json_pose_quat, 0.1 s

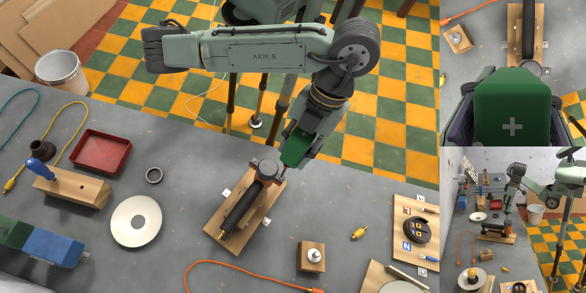R 447 376 287, 26 5 -96, 18 -98 -1, 42. Base. Camera 750 466 824, -32 -34 -89, -74 68 0
{"arm": {"position": [0.447, 0.376, 0.287], "rotation": [0.016, -0.987, -0.087, -0.135], "gripper": 0.042}, "base": [0.000, 0.000, 0.000]}

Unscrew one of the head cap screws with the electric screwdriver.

{"arm": {"position": [0.447, 0.376, 0.280], "rotation": [0.013, -0.988, -0.089, -0.129], "gripper": 0.032}}
